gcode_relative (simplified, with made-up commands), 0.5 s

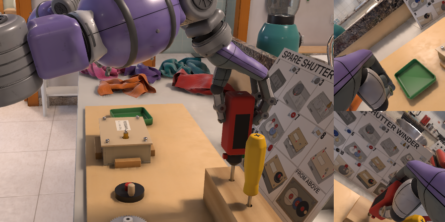R 672 -275 207, 1 0 -100, 100 3 1, 36, tips 15 21 124, 21 71 125, 4 71 125, -12 71 122. L 474 268 150, 1 0 -100, -100 0 -1, 0, tips 21 -44 80, 17 -47 124, 6 -44 74, -10 -40 66. Base. Camera 414 -905 445, 19 92 -33, 98 -19 3

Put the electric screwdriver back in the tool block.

T1 G91 G1 X-0.5 Y0.5 Z-10.1 A0.3 B-0.2 C-0.3 S22.0
T1 M100 (thumb) -3.0 -36.8 15.3
T1 M100 (index) 0.5 21.0 6.8
T1 M100 (middle) -0.6 12.2 4.3
T1 M100 (ring) -0.5 6.4 1.9
